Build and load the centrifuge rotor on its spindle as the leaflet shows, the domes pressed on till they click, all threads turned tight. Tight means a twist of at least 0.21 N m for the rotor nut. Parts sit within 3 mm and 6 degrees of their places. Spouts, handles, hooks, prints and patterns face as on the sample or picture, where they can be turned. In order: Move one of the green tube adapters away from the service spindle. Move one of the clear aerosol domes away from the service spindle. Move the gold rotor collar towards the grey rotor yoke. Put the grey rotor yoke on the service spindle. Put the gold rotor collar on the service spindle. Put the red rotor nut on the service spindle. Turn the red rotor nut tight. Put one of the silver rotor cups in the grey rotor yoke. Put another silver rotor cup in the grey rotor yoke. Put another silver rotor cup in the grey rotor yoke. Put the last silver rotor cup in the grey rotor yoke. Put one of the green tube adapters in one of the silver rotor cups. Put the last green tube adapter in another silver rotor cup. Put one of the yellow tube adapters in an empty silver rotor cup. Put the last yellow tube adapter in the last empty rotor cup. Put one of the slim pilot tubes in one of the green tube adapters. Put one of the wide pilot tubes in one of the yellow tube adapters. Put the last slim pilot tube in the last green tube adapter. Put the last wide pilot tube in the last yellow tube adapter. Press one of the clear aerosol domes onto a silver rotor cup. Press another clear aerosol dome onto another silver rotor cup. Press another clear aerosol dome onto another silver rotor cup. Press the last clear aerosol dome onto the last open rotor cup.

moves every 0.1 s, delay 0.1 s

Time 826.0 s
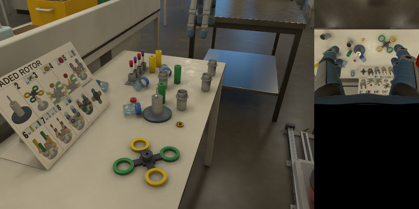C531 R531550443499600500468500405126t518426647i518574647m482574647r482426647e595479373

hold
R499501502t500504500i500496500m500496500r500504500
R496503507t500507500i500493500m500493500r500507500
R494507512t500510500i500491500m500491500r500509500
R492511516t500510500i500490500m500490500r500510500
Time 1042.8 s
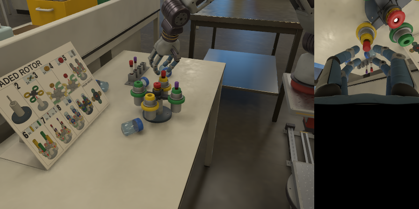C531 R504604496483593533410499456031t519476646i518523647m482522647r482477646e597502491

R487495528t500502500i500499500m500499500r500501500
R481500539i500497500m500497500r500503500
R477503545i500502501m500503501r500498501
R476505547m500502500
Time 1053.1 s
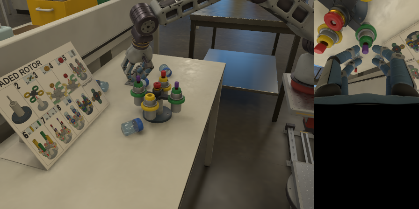C531 R479607484484592535410501456027t519478646i518521646m482521647r482479647e578526483

R500482502t500499500i500502500m500502500r500498500
R498484512
R495492525500499500500
R492498539500497500500
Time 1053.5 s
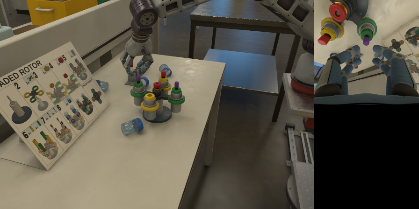C531 R478601489484592535411502455030t519477646i518523646m482523647r482477647e579524486

R490502549500495500500
R489505554500494500500
R489506555499493500500
R489507555499493501500
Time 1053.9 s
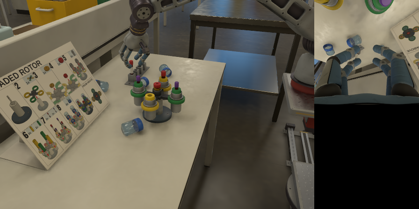C531 R474603511481593533415501447030t519477646i518523646m482523647r482477647e578524497

R489508555500493501500
R489509554500493500500
R489509554499493500500
R490510553499493501500
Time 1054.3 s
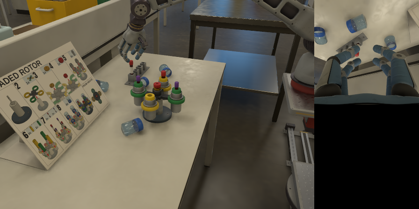C531 R469607536477593530421500439030t519477646i518523646m482523647r482477647e575527510

R490510550500494501500
R492511539
R494510525500499500500
R497506512
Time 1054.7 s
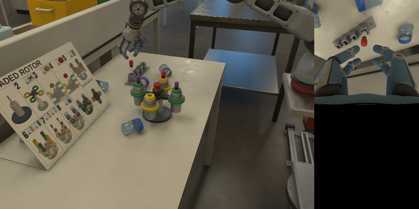C531 R466611553475593528425500434030t519477646i518523646m482523647r482477647e573534519

R499502504
hold
hold
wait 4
R500509500
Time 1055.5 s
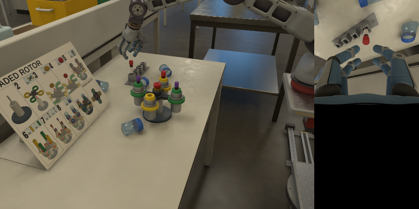C531 R466612554475593528425500434030t519477646i518523646m482523647r482477647e573535520

R501518500t500501500i500499500m500498500r500502500
R501520500t500504500i500495500m500495500r500505500
R500514500t500504500m500495500r500505500
R500508500t500504500i500495500m500495500r500505500
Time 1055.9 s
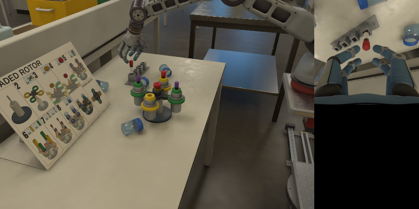C531 R466617554475593528425500434027t519478646i518522646m482521647r482479647e572536520

Rt500504500i500495500m500495500r500505500
Rt500504500i500495500m500495500r500505500
Rt500504500i500495500m500495500r500506500
Rt500499500i500501500m500495500r500506500
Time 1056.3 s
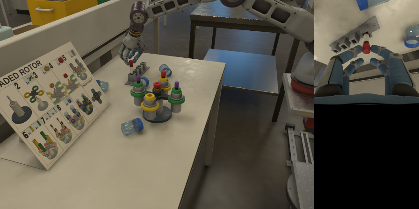C531 R466619554475593528425500434017t519483647i518516647m482515647r482486647e572537520

Rm500495500r500506500
Rm500495500r500506500
Rm500495500r500506500
Ri500499500m500494500
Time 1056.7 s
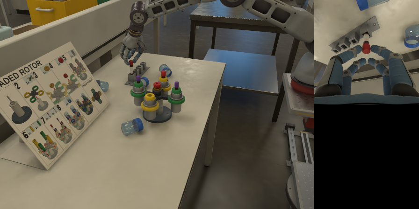C531 R466619554475593528425500434019t519482647i518517647m482509647r482493647e572537520

Rt500504499i500494498m500495498r500505497
Rt500501500i500498500m500497499r500502499
Ri500499500m500497499r500503499
Rt500504499i500494498m500492497r500508497
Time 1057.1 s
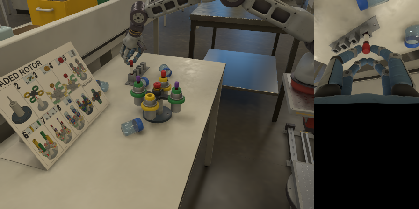C531 R466619554475593528425500434017t519483647i518516647m482507647r482494647e572537520

Rt500507497i500489496m500487494r500513494
Rt500509496i500487494m500484492r500516492
Ri500488495m500485493
Ri500487495
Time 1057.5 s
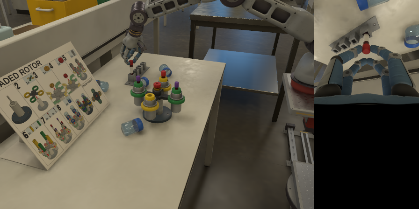C531 R466619554475593528425500434014t519484646i518514646m482506647r482495647e572537520

Ri500488496
hold
R500498500
R500490500
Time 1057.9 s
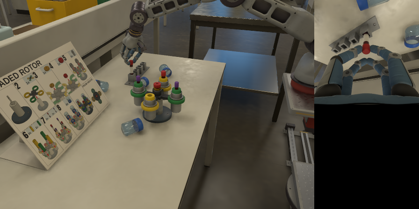C531 R466619554475593528425500434014t519484646i518514646m482506647r482495647e572537520

R500480499
R501473499
R501471497
R504473488
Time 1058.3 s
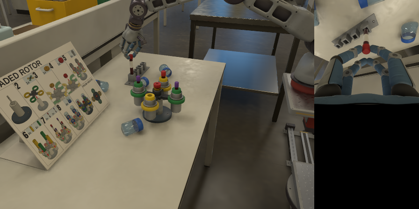C531 R466609553475593528425500434014t519484646i518514646m482506647r482495647e574533519

R508476476
R513478463
R515478456
R516479452
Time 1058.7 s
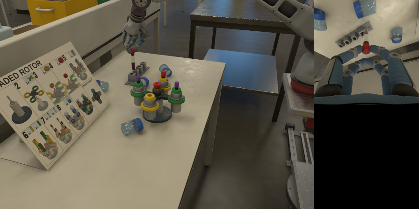C531 R471598538475593528425499434014t519484646i518514646m482506647r482495647e579522512

R517482451
R517483450
R517484451
R517485450
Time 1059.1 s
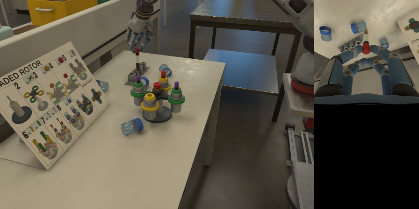C531 R478591517475593528425500434014t519484646i518514646m482506647r482495647e586512501

R517485450
R517486450
R517487450
R517488449
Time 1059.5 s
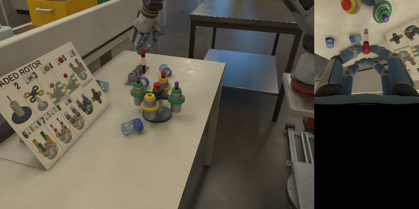C531 R485585495475593528425500434014t519484646i518514646m482506647r482495647e592507491

R517490449
R517492449
R517494449
R517498450
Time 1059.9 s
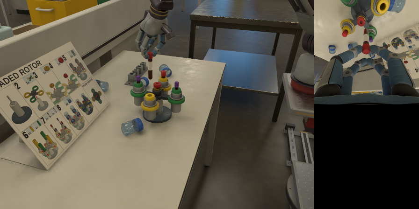C531 R492581472475593528425500434014t519484646i518514646m482506647r482495647e596505482

R515502454
R511508467
R506512481
R502509493500500500500
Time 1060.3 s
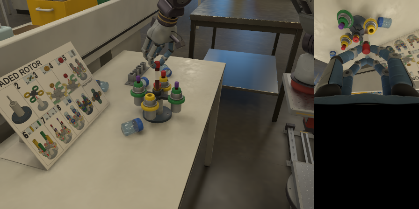C531 R497584457475593528425500434014t519484646i518514646m482506647r482495647e598506475

R501503498
hold
R500500500
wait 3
R493502501
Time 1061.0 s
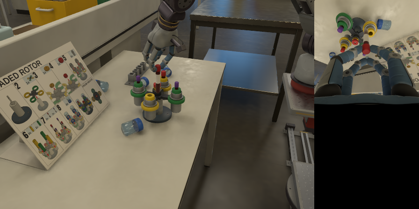C531 R497585456475593528425500434014t519484646i518514646m482506647r482495647e598506474

R485503502
R483504503
R486504503500500501500
R491507502
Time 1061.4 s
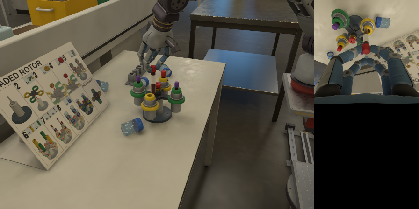C531 R491586457475593528425500434014t519484646i518514646m482506647r482495647e593511474

R497510501
R500513500
R500516500
R500522500
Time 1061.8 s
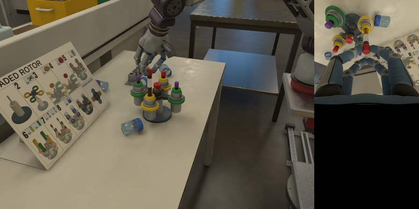C531 R490591458475592528425499434014t519484646i518514646m482506647r482495647e592512474

R500526501
R500527501
R501526501
R500521501
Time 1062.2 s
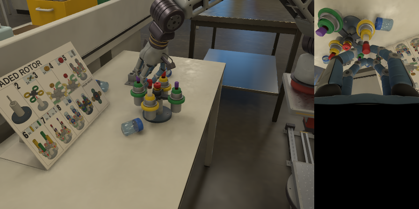C531 R490602458475592528425499434014t519484646i518514646m482506647r482495647e590515473

R500515500
R500507500
R500502500
hold
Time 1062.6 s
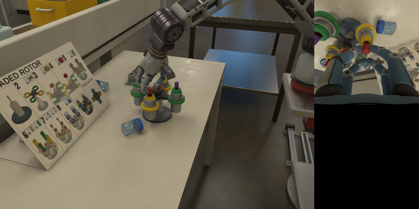C531 R490607458475592528425499434014t519484646i518514646m482506647r482495647e589516473

hold
Rt500506498i500490496m500489495r500512495
R500501500t500502500i500497499m500496499r500504499
Rt500499500i500501500m500501500r500499500
hold
Rt500499500i500501500
Rt500499500m500501500r500499500
Rt500497500i500503500m500503500r500497500
Rt500493500i500506500m500508500r500492500
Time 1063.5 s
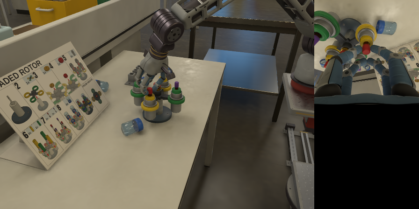C531 R490608458475592528425499434018t519482646i518517646m482508647r482493647e589516473

Rt500492500i500508500m500512499r500488499
Rt500495500i500505500m500512499r500487499
Rt500499500i500502500
Rr500495500
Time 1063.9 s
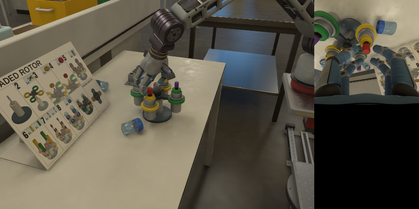C531 R490608458475592528425499434033t519474646i518524647m482520646r482480646e589516473

Rt500502500i500499500
Rt500502500
R500494500
R500485500t500499500i500501500m500502500r500498500
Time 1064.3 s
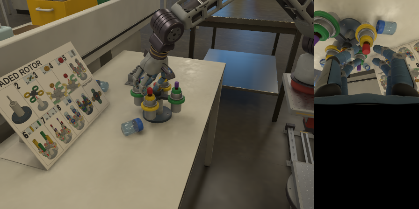C531 R490607458475592528425499434030t519476646i518523646m482523646r482478646e589516473

R501479504t500496500i500505500m500505500r500494500
R502480512t500492500i500508500m500508500r500491500
R504484526498501498500t500490500i500511500m500510500r500490500
R506490540496502496500t500489500i500511500m500511500r500489500
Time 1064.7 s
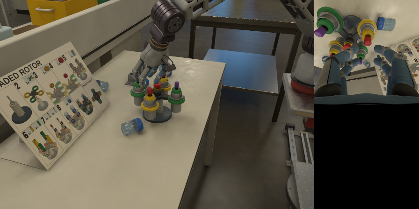C531 R490600461474592528425499434039t519472646i518527647m482527646r482473646e591513475

R507496550494503494500i500509500m500509500
R507501552492505493500r500495500
R507504553490506492500
R507506553488506491500
